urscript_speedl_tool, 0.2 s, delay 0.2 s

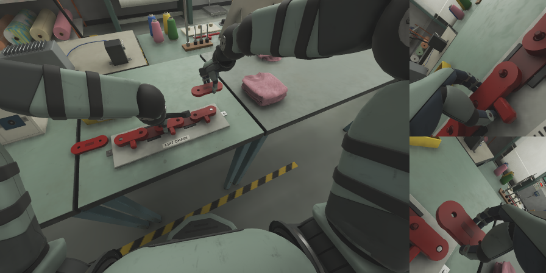R 21 331 453, 1 100 -1, -42 1 91, 43, tips 13 13 104, 20 68 105, 5 68 106, -8 36 47. L -153 431 353, 2 100 2, 40 1 -91, 42, tips 12 -10 104, 20 -65 105, 6 -64 105, -8 -36 47. Base. Camera 457, 0 82 57, 100 0 0

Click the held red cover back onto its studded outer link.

speedl(in_tool([0.000, 0.000, 0.000, 0.00, 0.00, 0.00]), a=5) # right
rq_move(167) # right
set_thumb([0.000, 0.000, 0.000]) # right
set_index([0.000, 0.000, 0.000]) # right
set_middle([0.000, 0.000, 0.000]) # right
set_ring([0.000, 0.000, 0.000]) # right
speedl(in_tool([-0.008, -0.001, -0.132, 0.00, 0.00, 0.00]), a=5) # left
rq_move(49) # left
set_thumb([0.004, 0.019, 0.000]) # left
set_index([0.000, -0.033, 0.000]) # left
set_middle([0.000, -0.029, 0.000]) # left
set_ring([0.000, 0.000, 0.000]) # left
set_base([0.000, 0.000, 0.00])
